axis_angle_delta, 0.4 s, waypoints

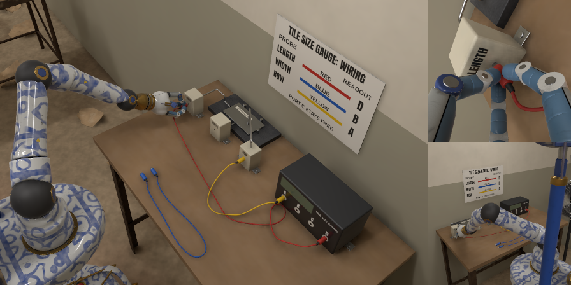R 678 217 55, 85 -3 -53, -53 4 -85, 6, tips 0 -7 145, 13 5 147, -11 5 147. Base. Camera 25 -820 1166, 42 53 -73, 80 -61 1

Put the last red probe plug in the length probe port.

position: 0.5 -0.1 0.1; rotation: 0.23 -0.97 0.08 0.1; gripper: 0.0; thumb: 0.0 0.3 -0.2; index: -1.9 -0.5 -1.0; middle: 1.8 -0.5 -1.0
base: 0.0 0.0 0.0
